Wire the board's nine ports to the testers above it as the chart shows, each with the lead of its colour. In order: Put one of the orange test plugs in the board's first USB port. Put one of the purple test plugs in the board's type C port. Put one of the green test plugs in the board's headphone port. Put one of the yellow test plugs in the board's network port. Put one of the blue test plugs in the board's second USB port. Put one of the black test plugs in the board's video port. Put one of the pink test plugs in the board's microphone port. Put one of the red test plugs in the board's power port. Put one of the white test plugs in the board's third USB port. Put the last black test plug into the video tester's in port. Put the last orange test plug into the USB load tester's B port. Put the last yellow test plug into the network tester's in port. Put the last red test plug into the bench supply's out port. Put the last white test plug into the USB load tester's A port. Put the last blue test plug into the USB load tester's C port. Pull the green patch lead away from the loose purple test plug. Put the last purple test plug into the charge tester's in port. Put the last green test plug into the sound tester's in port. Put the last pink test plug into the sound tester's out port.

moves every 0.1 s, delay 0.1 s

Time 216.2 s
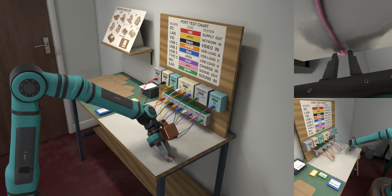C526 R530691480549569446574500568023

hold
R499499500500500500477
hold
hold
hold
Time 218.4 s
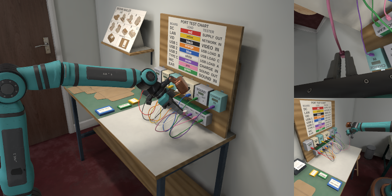C526 R544641505573568493509501600011

R522488537501474499500
R522490537501474499500
R522492537501474500500
R523493538501474500500
R525494537501474500500
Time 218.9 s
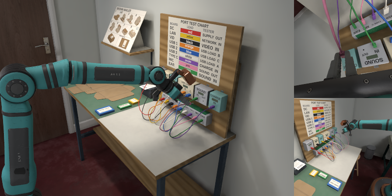C526 R553637519571568518474501597011

R527498535501476499500
R528500531501478499500
R525503526501482500500
R521503521501486500500
R513502513501491500500
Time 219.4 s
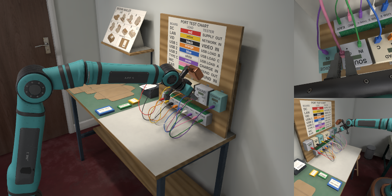C526 R563637532562568539447501585011

R506500507
hold
hold
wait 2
R502507502
R505515504
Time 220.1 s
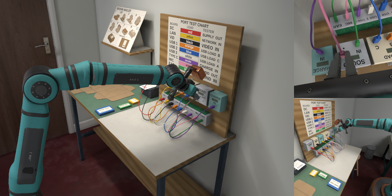C526 R566637535560568543442500581011

R507523506
R508524506
R506517506
R506508505
R505502505
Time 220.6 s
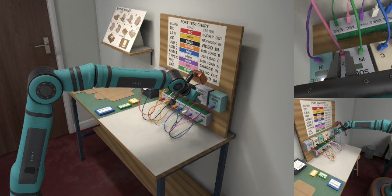C526 R569645537560568543442500581011

R505499505
R506499505
R506498505500500499500
R508498506
R509499506
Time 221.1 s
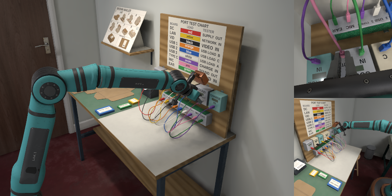C526 R571646539560568543441500581011

R509499507
R509499506
R508500506
hold
hold
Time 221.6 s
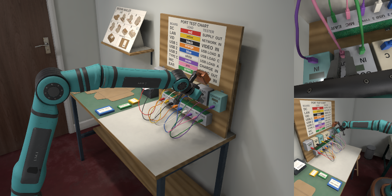C526 R573646540559568543442500581011

R502500502
R500500500
R498500499
R498500498
hold
R498499499
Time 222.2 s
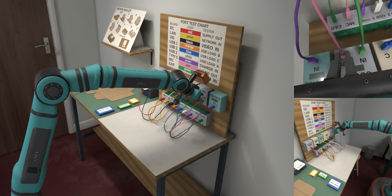C526 R573646540560567543442500581011

hold
R498499499
hold
hold
R498499499500500500512
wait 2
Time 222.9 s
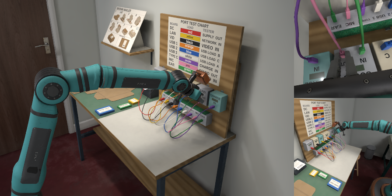C526 R573646540560567543442500581021

hold
R494496498
R486490493
R475482487500501500504
R464475483
